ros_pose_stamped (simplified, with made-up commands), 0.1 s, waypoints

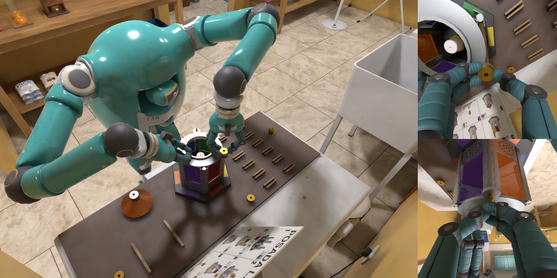R 437 -99 185, 0 68 -74, -100 0 -1, 0, tips 0 -4 145, 12 2 145, -12 3 146. L 496 -4 186, 0 0 -100, 64 77 0, 14, tips 0 16 145, 12 -15 146, -12 -15 146. Base. Camera 847 -362 777, -51 44 -74, 65 76 0
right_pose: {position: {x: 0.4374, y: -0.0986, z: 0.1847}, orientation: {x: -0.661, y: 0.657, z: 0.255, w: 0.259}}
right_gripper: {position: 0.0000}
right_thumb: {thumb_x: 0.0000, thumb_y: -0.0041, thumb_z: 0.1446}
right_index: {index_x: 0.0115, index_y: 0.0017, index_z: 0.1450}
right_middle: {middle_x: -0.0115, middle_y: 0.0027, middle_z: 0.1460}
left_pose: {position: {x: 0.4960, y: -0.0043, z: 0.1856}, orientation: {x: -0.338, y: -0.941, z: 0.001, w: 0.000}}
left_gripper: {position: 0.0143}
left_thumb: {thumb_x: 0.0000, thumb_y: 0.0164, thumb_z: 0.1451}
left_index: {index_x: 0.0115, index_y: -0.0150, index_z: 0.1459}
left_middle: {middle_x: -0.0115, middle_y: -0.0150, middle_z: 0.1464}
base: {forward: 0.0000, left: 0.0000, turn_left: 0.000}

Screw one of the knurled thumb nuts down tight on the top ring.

right_pose: {position: {x: 0.4373, y: -0.0984, z: 0.1778}, orientation: {x: -0.661, y: 0.659, z: 0.254, w: 0.254}}
right_thumb: {thumb_x: 0.0000, thumb_y: -0.0008, thumb_z: 0.1434}
right_index: {index_x: 0.0115, index_y: -0.0001, index_z: 0.1449}
right_middle: {middle_x: -0.0115, middle_y: -0.0003, middle_z: 0.1447}
left_pose: {position: {x: 0.4956, y: -0.0050, z: 0.1852}, orientation: {x: -0.568, y: -0.823, z: 0.001, w: 0.001}}
left_gripper: {position: 0.0000}
left_thumb: {thumb_x: 0.0000, thumb_y: 0.0047, thumb_z: 0.1404}
left_index: {index_x: 0.0115, index_y: -0.0077, index_z: 0.1434}
left_middle: {middle_x: -0.0115, middle_y: -0.0056, middle_z: 0.1431}
base: {forward: -0.0002, left: -0.0003, turn_left: 0.000}
